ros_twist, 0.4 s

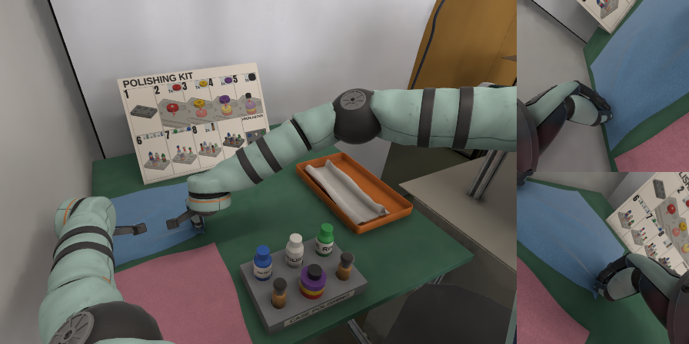R 627 -1 12, 0 0 -100, 93 -38 0, 0, tips 14 38 102, 18 49 105, 3 45 104. L 716 185 13, 4 10 -99, -96 27 -1, 0, tips 14 -37 104, 18 -51 105, 4 -37 105. Base. Camera 181 281 532, 54 -61 -58, -75 -67 0

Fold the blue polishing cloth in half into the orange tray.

right_twist: {linear: {x: 0.001, y: 0.000, z: 0.005}, angular: {x: 0.00, y: 0.00, z: 0.00}}
right_gripper: {position: 0.000}
right_thumb: {thumb_x: -0.002, thumb_y: 0.003, thumb_z: -0.001}
right_index: {index_x: 0.000, index_y: -0.007, index_z: 0.000}
right_middle: {middle_x: 0.001, middle_y: -0.002, middle_z: 0.001}
left_twist: {linear: {x: 0.001, y: -0.001, z: 0.004}, angular: {x: 0.00, y: 0.00, z: 0.00}}
left_gripper: {position: 0.000}
left_thumb: {thumb_x: 0.002, thumb_y: -0.011, thumb_z: -0.001}
left_index: {index_x: 0.000, index_y: 0.017, index_z: 0.001}
left_middle: {middle_x: 0.000, middle_y: 0.000, middle_z: 0.000}
cmd_vel: {linear: {x: 0.000, y: 0.000}, angular: {z: 0.000}}
